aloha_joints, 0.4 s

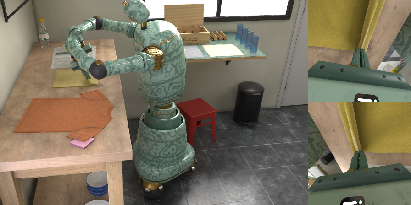R joints 113 27 -92 94 -106 122 -64, 468 -102 934, -34 0 -94, 94 1 -34, 4. L joints 105 27 -81 93 160 -135 32, 473 108 934, -34 0 -94, -94 0 34, 4. Torso joints 201. Base. Camera 386 1862 1737, -15 -86 -49, -99 16 1
[1.835, 0.468, -1.411, 1.629, 2.800, -2.364, 0.554, 0.04, 1.979, 0.469, -1.606, 1.641, -1.850, 2.136, -1.115, 0.03, 0.201, 0.000, 0.000, 0.000]

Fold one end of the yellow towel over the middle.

[1.812, 0.425, -1.443, 1.502, 2.836, -2.401, 0.501, 0.01, 1.958, 0.429, -1.650, 1.519, -1.830, 2.158, -1.217, 0.01, 0.201, 0.000, 0.000, 0.000]
